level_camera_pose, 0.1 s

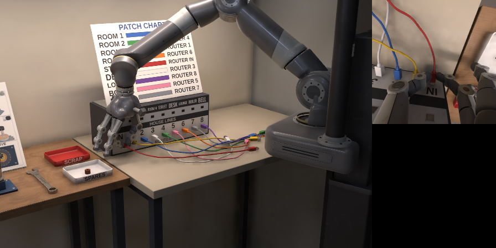R -216 546 1565, -6 99 9, -72 2 -69, 8, tips 0 -18 175, 30 95 176, 0 14 177, -30 95 176. Base. Camera 604, 0 29 96, 100 0 0
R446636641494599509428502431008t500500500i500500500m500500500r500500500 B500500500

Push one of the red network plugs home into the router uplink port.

R445636643492599511429502430000t500525488m500463479
